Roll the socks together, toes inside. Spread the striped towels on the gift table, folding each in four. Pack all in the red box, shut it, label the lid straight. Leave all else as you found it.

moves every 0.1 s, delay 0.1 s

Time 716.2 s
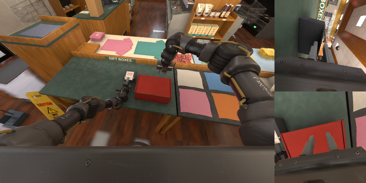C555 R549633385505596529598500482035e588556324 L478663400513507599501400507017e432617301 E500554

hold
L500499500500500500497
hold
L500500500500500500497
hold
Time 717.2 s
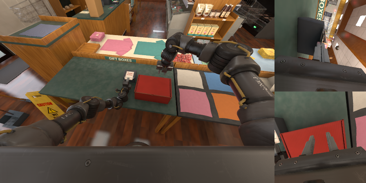C555 R549633385505596529598500482035e588556324 L478663400513506599501400506000e432616302 E500554

hold
hold
hold
L500500499
L500498499498500500500
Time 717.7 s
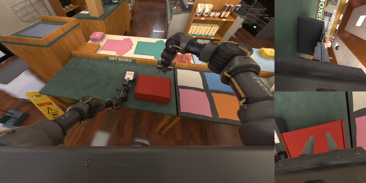C555 R549633385505596529598500482035e588556324 L478663400513506599501400506000e432617301 E500554

L500495498
L500493497498500500500
L500492497
L500491497
L499492497e492494505
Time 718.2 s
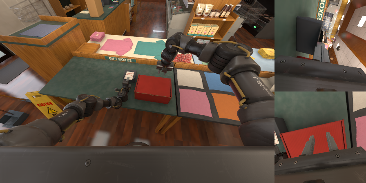C555 R549633385505596529598500482035e588556324 L478661399513509599501400509000e427614303 E500554

L499493497e493494505
L499494497
L499495497
L500497498
hold
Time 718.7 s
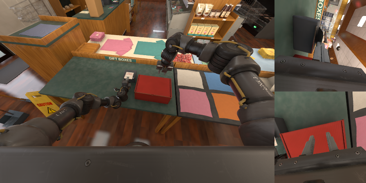C555 R549633385505596529598500482035e588556324 L477657397513509599501400509000e424612305 E500554

hold
hold
hold
L499493496
L498486492
L497478487
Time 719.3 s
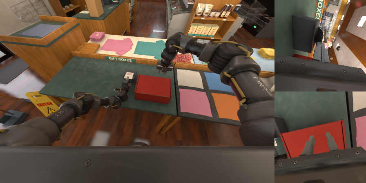C555 R549633385505596529598500482035e588556324 L477656397513509599501400509000e423611305 E500554

L498474482
L499473478
L499476476e487488505
L500477474e489493502
L501480472501501500500e490503495
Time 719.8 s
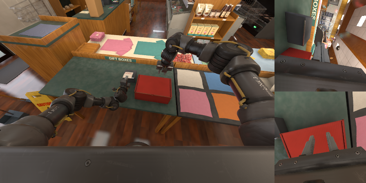C555 R549633385505596529598500482035e588556324 L477646389513509599501400509000e414606308 E500554

L503482470e490514487
L503483469e491519482
L503487473e495520482
L502491480501500500500e497518484
L501496489e498512490
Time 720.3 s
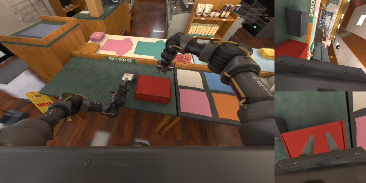C555 R549633385505596529598500482035e588556324 L478636373515509598501400509000e410611302 E500554

R500500500
hold
hold
hold
hold
L501500499
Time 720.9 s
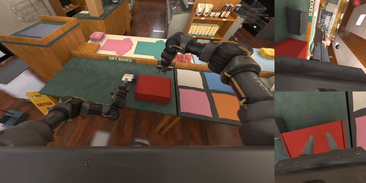C555 R549633385505596529598500482035e588556324 L478635371515509599501400509000e409613300 E500554

hold
hold
hold
L507500498e505506495
L515500496e511513490
L525500494500501500500e519520486
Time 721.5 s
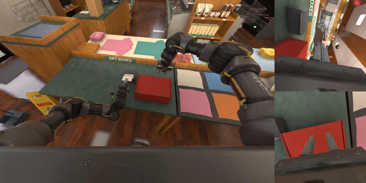C555 R549633385505596529598500482035e588556324 L479635370515509599501400509000e410614299 E500554

L531500493e525524483
L534501493e529525480
L534501492e532524479
L534502492500501500500e533520481
L533502492
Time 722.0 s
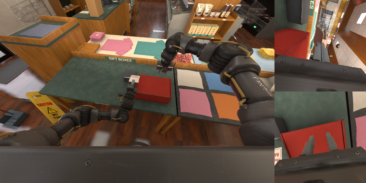C555 R549633385505596529598500482035e588556324 L493635367515509598501400509000e422625291 E500554

L534502493
L534503493
L534503494500501500500
L534503494
L534504494
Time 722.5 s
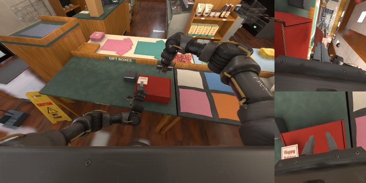C555 R549633385505596529598500482035e588556324 L508637364516509598501400509000e439630286 E500554

L534505494e534498495
L534505495500501500500
L533504496
L527504497
L519503498
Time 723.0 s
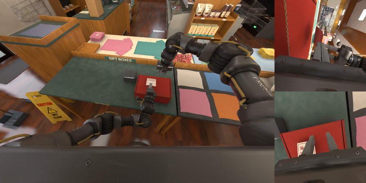C555 R549633385505596529598500482035e587556324 L527639362518508598501400508000e455629283 E500554

L510502498
hold
hold
hold
hold
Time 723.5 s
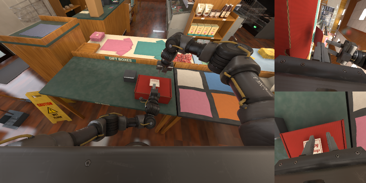C555 R549633385505596529598500482035e588556324 L532640361518509598501400509000e460628281 E500554

hold
L500500501
hold
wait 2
R497501499499500500500 L499501500
R493502497 L499503500
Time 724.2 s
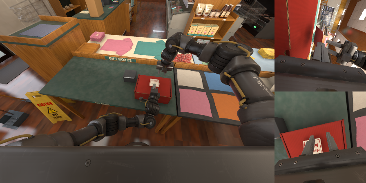C555 R549633385505596529598500482035e588556324 L532640361518509598502400509000e460628281 E500554

R489504496498500500500e490498502 L499505500e499498503
R488506495497500500500e488497503 L500506501499500500500e500497504
R487507496497500501500e487497503 L500505501e500498503
R488508496497500501500e489499502 L500506501
R489508496497500501500e487498503 L500506500499500500500
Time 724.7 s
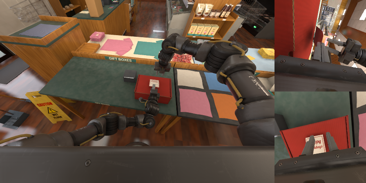C555 R544636384504597525598500482035e583555325 L532642361518509598501400509000e460628282 E500554

R490509496497500500500 L500506500
R491509497498500500500 L500506499499500500500e499500501
R491511497498500500500 L499508499498500501500e498503503
R492511499498501501500 L499506500e498501503
R492511499498500501500 L500505501
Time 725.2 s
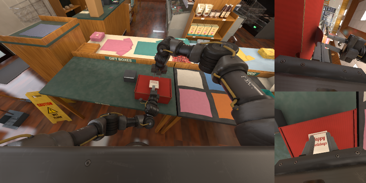C555 R540640382504598521598500482035e577557326 L532645361518511598502401511000e460628282 E500554

R492513498498500500500 L500506499499500500500
R494513498498500500500 L500506498498500500500
R495512499 L500505499
R497508500499500500500 L500504500e499498503
R498504500
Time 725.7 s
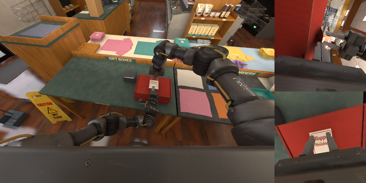C555 R536646381503598518598500482035e572561326 L532648361518513598502401513000e460628282 E500554

hold
hold
hold
hold
R500501500
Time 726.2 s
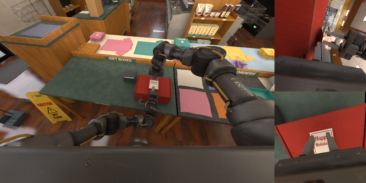C555 R535647381503598517598500482035e571561326 L532649361518514597502401514000e460627283 E500554

R500503501
R500505501
R500506501
R500507500
R500507500
